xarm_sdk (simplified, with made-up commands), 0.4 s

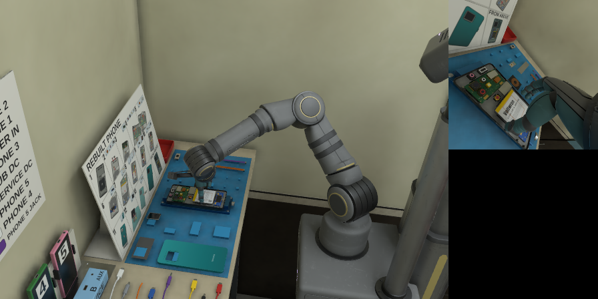R 468 -53 49, -3 0 -100, 1 -100 0, 61, tips 13 3 105, 18 76 105, 4 77 106. Base. Camera 265 979 928, 12 -81 -57, -99 -16 3
arm.set_servo_cartesian([467.6, -52.6, 49.2, -179.9, 1.7, 0.3])
arm.set_gripper_position(645)
arm.move_thumb(12.7, 2.7, 104.6)
arm.move_index(17.5, 76.4, 105.3)
arm.move_middle(3.5, 76.7, 105.6)
base.move(0.0, 0.0, 0.0)

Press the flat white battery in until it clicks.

arm.set_servo_cartesian([467.9, -53.2, 53.9, -180.0, 1.7, 0.3])
arm.set_gripper_position(653)
arm.move_thumb(12.7, 1.4, 104.5)
arm.move_index(17.5, 76.6, 105.3)
arm.move_middle(3.5, 75.6, 105.6)
